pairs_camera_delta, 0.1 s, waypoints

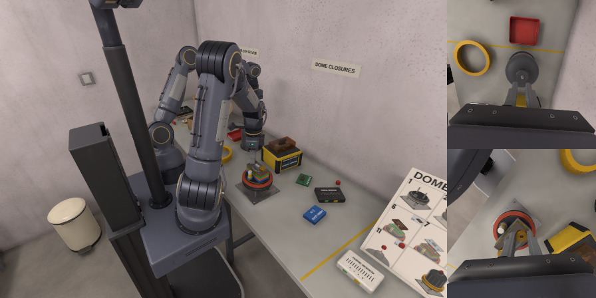R 124 41 923, 6 84 54, 20 -54 82, 23. L 150 -192 1166, 6 84 54, 86 -32 40, 16. Base. Camera 1548, -7 -84 -54

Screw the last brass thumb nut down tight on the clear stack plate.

R: position x=+0 y=-1 z=+2 rotation rx=+3.2 ry=+41.8 rz=+27.1 grip=-23 | L: position x=+0 y=+0 z=+1 rotation rx=-0.1 ry=-0.6 rz=-0.6 | base forward=+0 left=+0 turn_left=+0.0
